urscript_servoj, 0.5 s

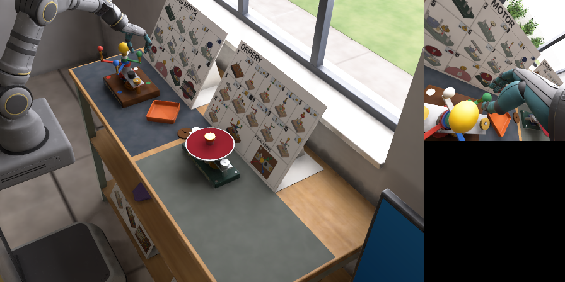R joints -11 28 25 94 123 -51 -92, 531 193 171, 0 0 -100, 92 -39 0, 32, tips 13 17 105, 20 62 105, 6 62 105. Torso joints 523. Base. Camera 2 -1208 1043, 38 64 -66, 86 -51 0
servoj([-0.1914, 0.4865, 0.4405, 1.6435, 2.1525, -0.8958, -1.5990])
rq_move(153)
set_thumb([0.013, 0.017, 0.105])
set_index([0.020, 0.062, 0.105])
set_middle([0.006, 0.062, 0.105])
set_torso([0.523])
set_base([0.000, 0.000, 0.0000])

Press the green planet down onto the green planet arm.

servoj([-0.1960, 0.4990, 0.4323, 1.6578, 2.1324, -0.8788, -1.5734])
rq_move(175)
set_thumb([0.013, 0.022, 0.105])
set_index([0.020, 0.059, 0.105])
set_middle([0.006, 0.058, 0.105])
